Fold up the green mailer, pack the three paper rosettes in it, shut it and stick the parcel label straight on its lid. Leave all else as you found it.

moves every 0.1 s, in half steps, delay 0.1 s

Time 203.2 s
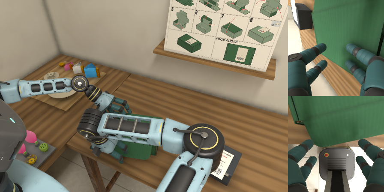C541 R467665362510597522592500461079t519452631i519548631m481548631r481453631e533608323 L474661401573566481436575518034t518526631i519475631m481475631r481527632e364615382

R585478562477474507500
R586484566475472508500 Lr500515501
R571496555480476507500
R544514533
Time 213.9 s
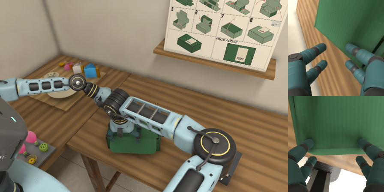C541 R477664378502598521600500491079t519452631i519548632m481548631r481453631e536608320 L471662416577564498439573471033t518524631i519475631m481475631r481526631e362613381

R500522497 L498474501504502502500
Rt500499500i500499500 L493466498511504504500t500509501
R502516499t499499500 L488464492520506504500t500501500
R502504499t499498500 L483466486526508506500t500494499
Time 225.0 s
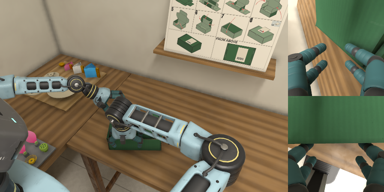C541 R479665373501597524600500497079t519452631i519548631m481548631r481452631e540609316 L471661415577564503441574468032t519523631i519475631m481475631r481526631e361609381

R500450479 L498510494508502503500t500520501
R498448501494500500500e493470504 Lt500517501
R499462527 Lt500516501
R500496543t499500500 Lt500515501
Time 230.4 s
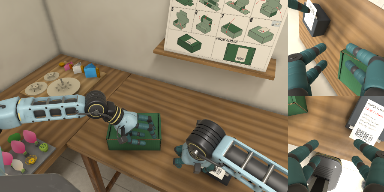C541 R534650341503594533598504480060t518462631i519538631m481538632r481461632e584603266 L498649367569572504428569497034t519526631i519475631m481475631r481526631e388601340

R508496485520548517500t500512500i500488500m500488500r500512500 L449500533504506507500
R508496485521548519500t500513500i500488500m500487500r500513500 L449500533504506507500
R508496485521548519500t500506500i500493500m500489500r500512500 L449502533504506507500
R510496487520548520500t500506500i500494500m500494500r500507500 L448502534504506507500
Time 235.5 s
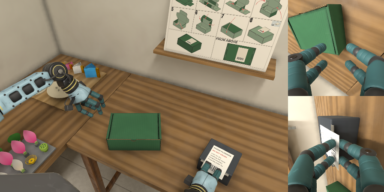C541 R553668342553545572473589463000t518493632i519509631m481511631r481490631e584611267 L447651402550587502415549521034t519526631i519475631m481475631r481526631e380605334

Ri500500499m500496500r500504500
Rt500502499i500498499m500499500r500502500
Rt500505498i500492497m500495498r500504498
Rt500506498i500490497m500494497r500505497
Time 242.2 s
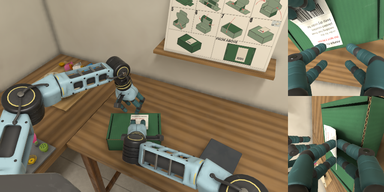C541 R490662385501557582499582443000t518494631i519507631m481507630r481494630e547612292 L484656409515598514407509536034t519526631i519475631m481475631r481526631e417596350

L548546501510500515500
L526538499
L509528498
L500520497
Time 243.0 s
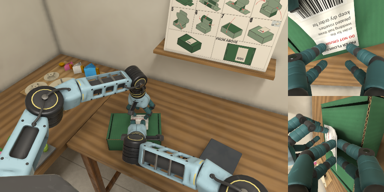C541 R490662385501557582499582443000t518494631i519507631m481507630r481493630e546612292 L492664410507598520407499536034t518526631i519475631m481475631r481526631e430598351

Rt500501500i500499500m500499500r500501500 Li500498501
Rt500499500i500501500m500501500r500499500
R502498499t500496500i500503500m500503500r500497500
Rt500495500i500505500m500505500r500495500
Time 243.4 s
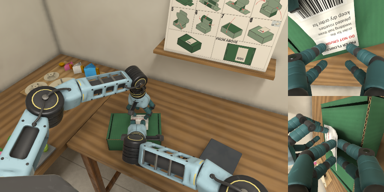C541 R490662385501557582499582443000t518493631i519508631m481508631r481493631e546612292 L492664410506598520407499536034t518526631i519475631m481475631r481526631e430598351

Rt500483500i500518499m500517500r500483500
Rt500476500i500530498m500524500r500476500 Lt500500501
Ri500530497m500520500
Ri500525496r500487500 L499512498500500500500
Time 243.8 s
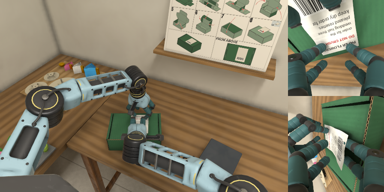C541 R490662385501557582499582443036t518474632i519526631m481525631r481476631e546612292 L492664410506598519407499536034t518525631i519475631m481475631r481526631e430598351

Ri500520497 Li500498501
Rm500505501 L500512500
Ri500518498m500505500r500497500 Li500499501
Ri500518499m500506500r500497500 Lt500503501
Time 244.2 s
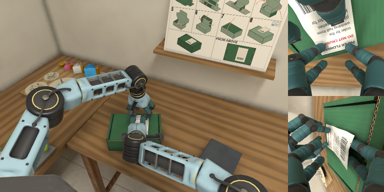C541 R490661385501557582500582443049t518467631i519532629m481530631r481469631e546612292 L492664410506598518407499536034t519524631i519474631m481475631r481526631e431599351

Ri500517500m500506500r500497500
Ri500516501r500497500 Li500499501
Rm500505501
R500504497i500515502 Lt500503501
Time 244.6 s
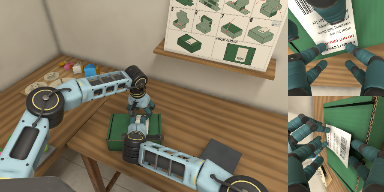C541 R490661385501557582500582443051t518467631i519534628m481532631r481467631e547611292 L492664410506598519407499536034t518525631i519474631m481475631r481526631e431599351

R501500489498500501500i500515502m500505501
R500492479496500501500i500515502 L498510501
R500482460490500501500i500515502r500499500 L498500501
R499472446484500500500i500513501m500502500r500501500 L499488498t501503501
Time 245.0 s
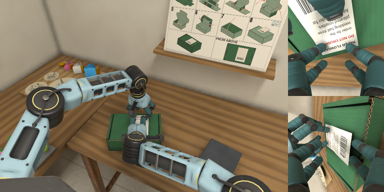C541 R490660383501558581500581442053t518467631i519536631m481535631r481465631e547611292 L492664410506598519407499536034t518525631i519475631m481475631r481526631e431599351

R503458429480500501500i500510501m500498500 L498476483494500502500
R512448421476500502500i500505500 L499466459488500505500
R536446425477500501500i500491500m500497500r500501500e553454473 L499474419482500507500t500499499i500501499
R563454438479500500500i500487500e562458465 L500492392481500508500t499498499
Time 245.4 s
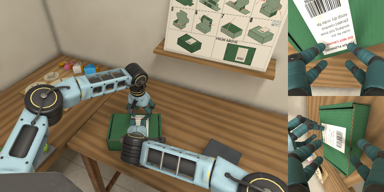C541 R491653372501567574499574433063t518467631i519546632m481535632r481466631e553605290 L492661407505599515407499536038t519528632i519473632m481475631r481526631e430597350

R587462451482500500500i500488499 L495514405481500508500
R598468464484500500500 L489526435484500506500
R590474470487500500500 L490530467
R571480479489500499500 L494530484493500501500
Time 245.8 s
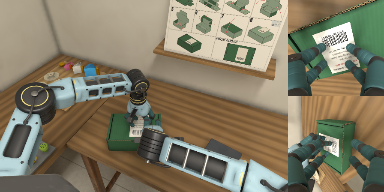C541 R505647364501574567499567426051t518467631i519534631m481534632r481466631e565599283 L491663392501600505407499536035t518526631i519474631m481475631r481526631e426595350

R542488485 L496524493
R522494492 L497518497
hold
hold
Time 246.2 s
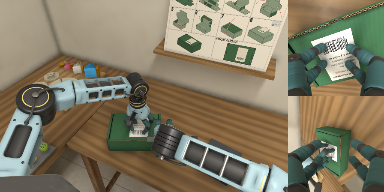C541 R512645362501576564499564424050t518467631i519533631m481534632r481466631e571598278 L490666391500600503407499536035t518525631i519474631m481475631r481526631e425596350

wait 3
Lt501500501i500500501m500499501r500499501
hold
R498500501
L500514497
R498502501 Li500501500m500499500
hold
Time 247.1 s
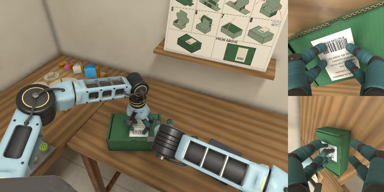C541 R512645362501577564499564423050t518467631i519533631m481534632r481466631e571598278 L490666391500600503407499536034t519525631i519474631m481475631r481526631e426596350

Lt500501500
hold
hold
L497492497t500512500i500489500m500487500r500510500
L493468498t500513500i500487500m500485500r500512500
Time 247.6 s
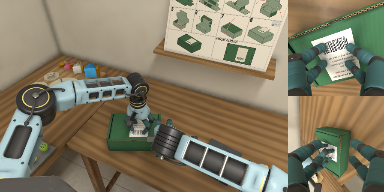C541 R512646362501577564499564423050t518467631i519533631m481534632r481466631e571598279 L490666391500600504407499536035t519526631i519475631m481475631r481526631e426596350

L472438498499500493500t500514500i500486500m500485499r500514500
L448414497500500484500t500503500i500495500m500495500r500506500
L420408495500500476500t500498500m500501500r500501500e392474479
L404414495501500473500i500502500r500498500
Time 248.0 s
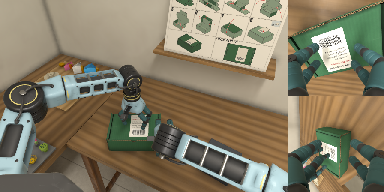C541 R512646362501577564499564423050t518467631i519533631m481534632r481466631e571598278 L485656391505600503407504536060t519539631i519462631m481461631r481538631e419594349

L410430496499502474500m500503500
L426448497499502480500
L456468498498502489500
hold
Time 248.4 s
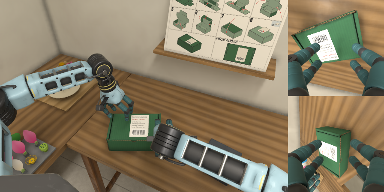C541 R512646362501577564499564423050t518467631i519533631m481534632r481466631e571598278 L471645391520598503409517537055t519536631i519464631m481464631r481536631e400592344

hold
hold
hold
hold
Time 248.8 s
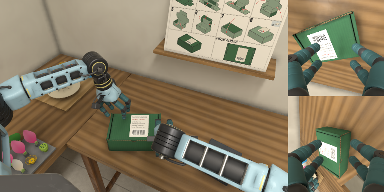C541 R512646362501577564499564423050t518467631i519533631m481534632r481466631e571598278 L470644391521598503409518537055t519536631i519464631m481464631r481536631e397593343

R500498497
hold
hold
hold
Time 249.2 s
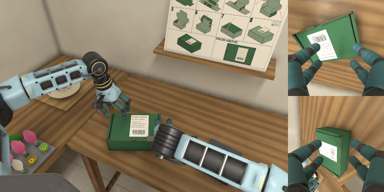C541 R512646362501577564499564423050t518467631i519533631m481534632r481466631e571598278 L470644391521598503409518537055t519536631i519464631m481464631r481536631e397593343

hold
hold
hold
hold
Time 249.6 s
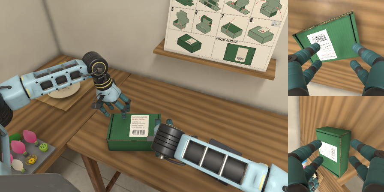C541 R512646362501577564499564423050t518467631i519533631m481534632r481466631e571598278 L470644391521598503409518537055t519536631i519464631m481464631r481536631e397593343

done
